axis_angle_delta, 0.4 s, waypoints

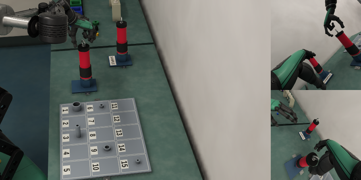R 453 -214 226, -1 0 -100, 100 -7 -1, 62, tips 15 8 124, 24 85 125, 7 85 125, -10 40 66, -21 39 59. L 570 -13 156, 26 -66 -70, -26 65 -71, 96, tips 15 12 123, 21 -106 124, 4 -106 125, -12 -107 122, -28 -104 102. Base. Camera -525 -1660 1184, 54 61 -58, 75 -67 0

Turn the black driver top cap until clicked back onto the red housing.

right position: 0.0 -0.2 0.0; rotation: 0.02 0.01 1.00 19.8; gripper: 6.1; thumb: 0.1 0.1 0.0; index: 0.0 0.0 0.0; middle: 0.0 0.0 0.0; ring: 0.0 0.0 0.0; little: 0.0 0.0 0.0
left position: 0.0 0.0 0.1
base: 0.0 0.0 0.0
